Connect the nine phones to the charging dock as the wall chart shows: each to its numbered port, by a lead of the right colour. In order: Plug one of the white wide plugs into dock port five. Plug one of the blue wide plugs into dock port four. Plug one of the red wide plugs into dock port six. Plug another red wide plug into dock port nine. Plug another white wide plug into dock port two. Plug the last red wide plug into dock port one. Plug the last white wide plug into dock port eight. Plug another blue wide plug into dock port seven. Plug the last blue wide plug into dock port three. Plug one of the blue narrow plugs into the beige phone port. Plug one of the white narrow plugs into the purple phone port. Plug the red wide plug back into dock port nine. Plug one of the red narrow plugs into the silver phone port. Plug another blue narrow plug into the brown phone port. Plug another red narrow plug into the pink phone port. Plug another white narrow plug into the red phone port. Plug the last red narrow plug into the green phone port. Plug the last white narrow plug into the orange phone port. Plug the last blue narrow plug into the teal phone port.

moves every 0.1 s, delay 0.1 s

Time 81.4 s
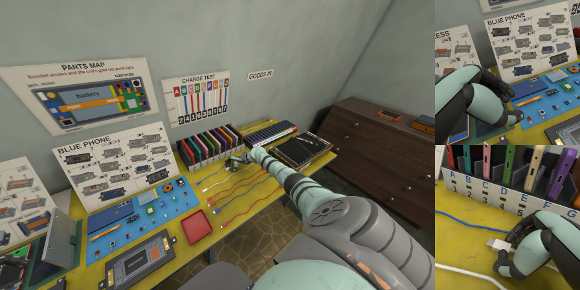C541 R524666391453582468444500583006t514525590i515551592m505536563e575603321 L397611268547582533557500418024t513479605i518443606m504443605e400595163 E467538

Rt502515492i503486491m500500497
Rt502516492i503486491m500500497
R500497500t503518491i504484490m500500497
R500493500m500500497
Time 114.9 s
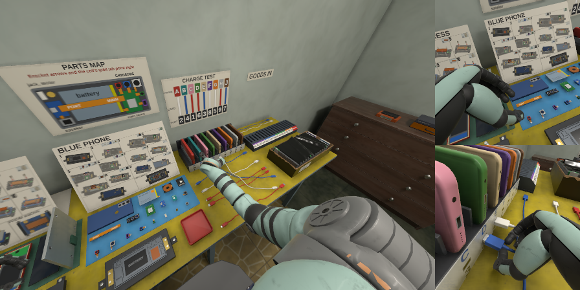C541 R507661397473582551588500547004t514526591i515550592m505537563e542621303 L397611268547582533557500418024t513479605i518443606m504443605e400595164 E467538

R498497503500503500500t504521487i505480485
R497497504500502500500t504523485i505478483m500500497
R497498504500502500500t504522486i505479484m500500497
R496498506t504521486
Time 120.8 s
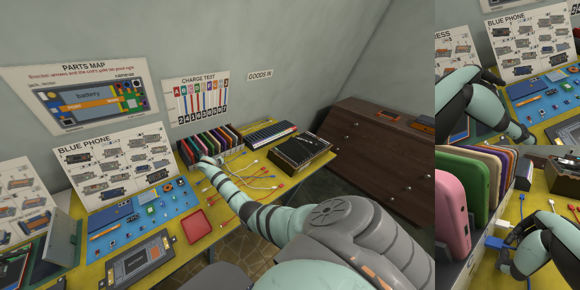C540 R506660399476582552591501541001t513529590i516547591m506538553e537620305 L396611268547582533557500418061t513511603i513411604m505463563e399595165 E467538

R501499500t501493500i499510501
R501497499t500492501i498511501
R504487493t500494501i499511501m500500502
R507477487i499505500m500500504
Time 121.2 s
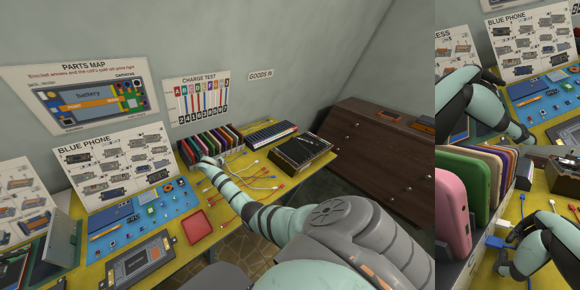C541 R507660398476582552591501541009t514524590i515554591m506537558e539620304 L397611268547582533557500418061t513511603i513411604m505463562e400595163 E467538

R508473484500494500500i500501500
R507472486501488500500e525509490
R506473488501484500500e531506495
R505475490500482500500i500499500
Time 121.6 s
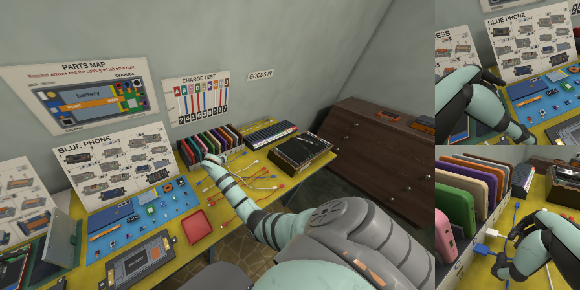C541 R510649392471582550587501549014t514521591i514559591m506536562e545624299 L397611268547582533557500418061t513511603i513411604m505463562e400595164 E467538

R504475491500481500500
R504475490500481500500
R504475490500481500500
R503475490500481501500e528495504
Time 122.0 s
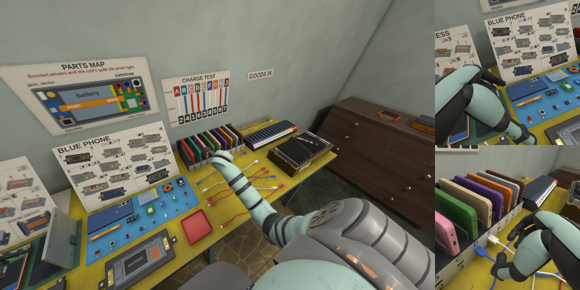C541 R510639387459582540570500572014t514521591i514558591m506537562e557625297 L397611268547582533557500418061t513511603i513411604m505463562e400595163 E467538

R504476488500481501500
R504477486500481500500
R504479485500481500500
R504481483500481500500
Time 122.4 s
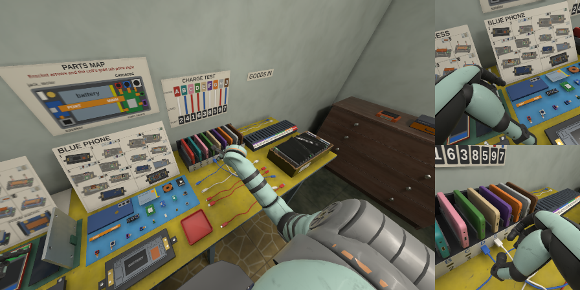C541 R511628381449582527547500588014t514521591i514558591m506537562e569623298 L397611268547582533557500418061t513511603i513411604m505463562e400595164 E467538

R504482481499481500500
R504484480499481501500
R505486479500481501500e534484502
R505488478500481500500e536480502
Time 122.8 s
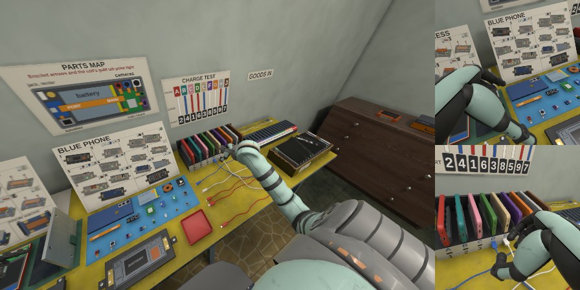C541 R512621373444582511519500598014t514521591i514558591m506537562e580619298 L397611268547582533557500418061t513511603i513411604m505463562e399595164 E467538

R505489477500481500500e531482499
R505490477499481501500
R504491476499481501500
R504491476500481500500
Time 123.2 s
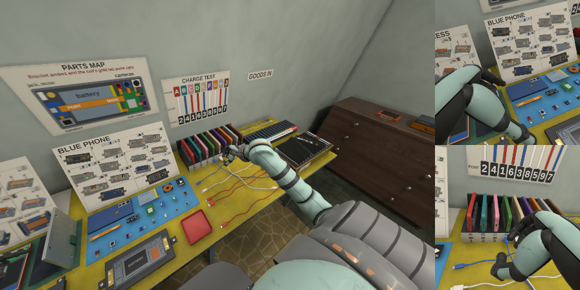C541 R514617362443582495490500600014t514521591i514558591m506537562e594612298 L396611268547582533557500418061t513511603i513411604m505463562e399595164 E467538

R504491477500481500500
R504492477499482501500
R504492478499482501500e512490498
R503492480500484500500
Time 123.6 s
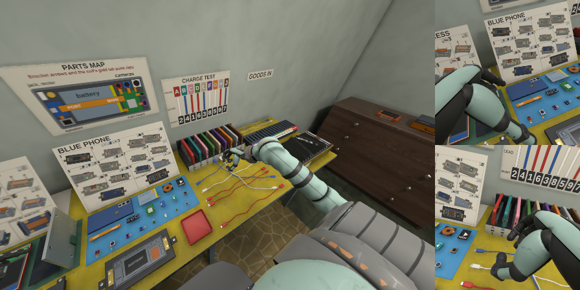C541 R515613351447582479463499593014t514521591i514558591m506537562e602605296 L396611268547582533557500418061t513511603i513411604m505463562e399595164 E467538

R502495488500490500500
R501498496
hold
hold
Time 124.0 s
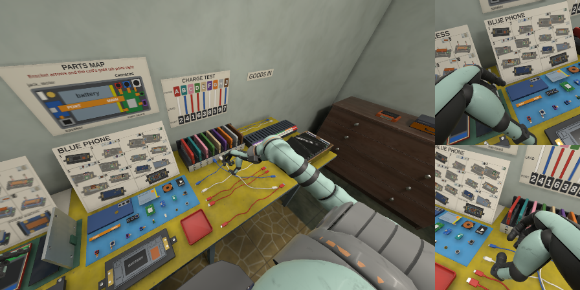C541 R516612346450582471449499586014t514521591i514558591m506537562e605603296 L396611268547582533557500418061t513511603i513411604m505463562e399595164 E467538

B500499500
B500495499
B501489497
B501483495
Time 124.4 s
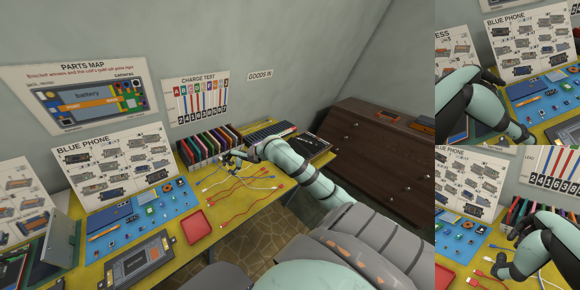C540 R517611346451582471449500586014t514521591i514558591m506537562e605603297 L397611268547582533557500418061t513511603i513411604m505463562e400595164 E467538

B502477494
B502472493
B502467491
B502462490
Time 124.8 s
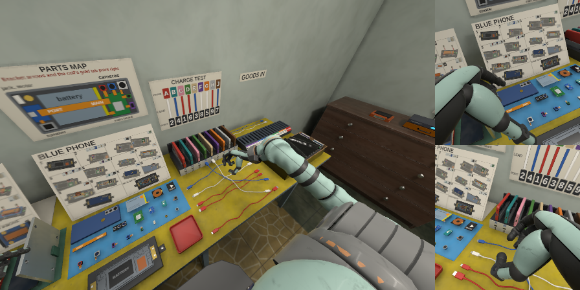C541 R517612346450582471449500586014t514521591i514558591m506537562e603603296 L397611268547582533557500418061t513511603i513411604m505463562e398595163 E467538

B503457489
B503453488
B503448486
B503444485
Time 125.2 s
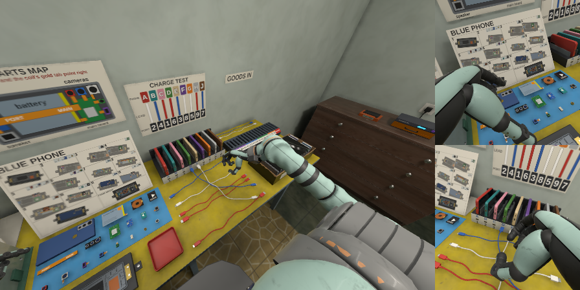C540 R517611346451582471449500586014t514521591i514558591m506537562e603603295 L397611268547582533557500418061t513511603i513411604m505463562e398595162 E467538

B503440484
B504437484
B504435483
B504433482
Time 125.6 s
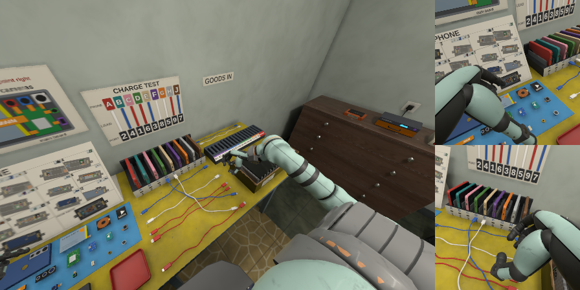C540 R516612346450582471449500586014t514521591i514558591m506537562e601603295 L397611268547582533557500418061t513511603i513411604m505463562e397595161 E467538

B504431481
B504429481
B504427481
B504427481
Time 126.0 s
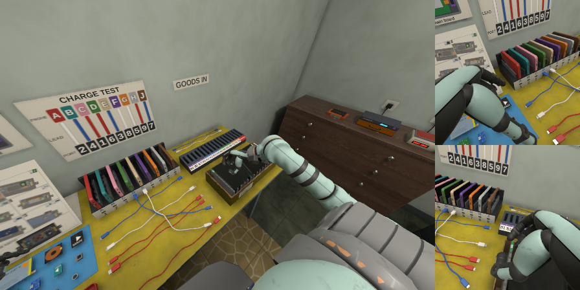C541 R516612346450582471449500586014t514521591i514558591m506537562e601603294 L397611268547582533557500418061t513511603i513411604m505463562e397595161 E467538

B504427481
B504427481
B504428481
B504430482
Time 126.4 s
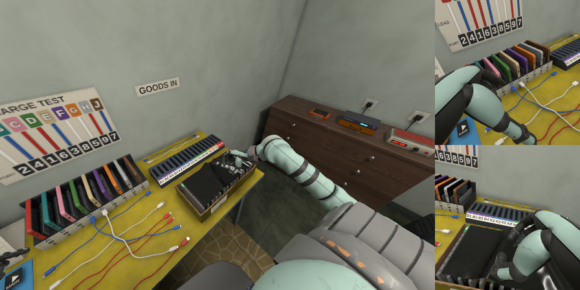C541 R516612346450582471449500586014t514521591i514558591m506537562e604603296 L396611268547582533557500418061t513511603i513411604m505463562e399595163 E467538

B503431482
R500498498 B503433482
B504436483
B504439484
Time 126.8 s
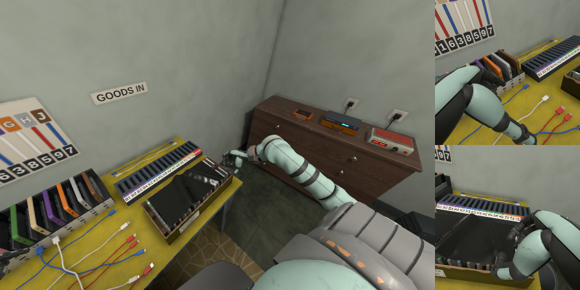C541 R516612345450582471449500586014t514521591i514558591m506537562e601603294 L396611268547582533557500418061t513511603i513411604m505463562e397595160 E467538

B503442485
B503446486
B503450487
B503455488
